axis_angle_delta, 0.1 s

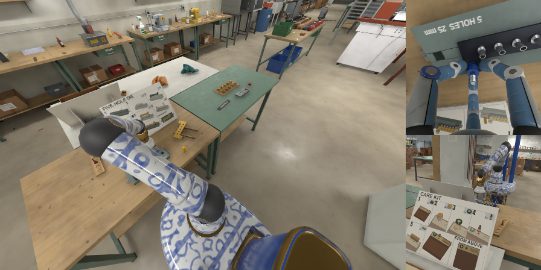R 540 -25 45, 6 -2 -100, 68 73 2, 24, tips 0 -21 146, 18 10 146, -17 9 146. Base. Camera -7 94 761, 44 -48 -76, -74 -68 0

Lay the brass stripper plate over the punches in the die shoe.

gripper: 2.7; thumb: 0.0 0.0 0.0; index: 0.1 0.0 0.0; middle: -0.2 0.2 0.1
base: 0.0 0.0 0.0
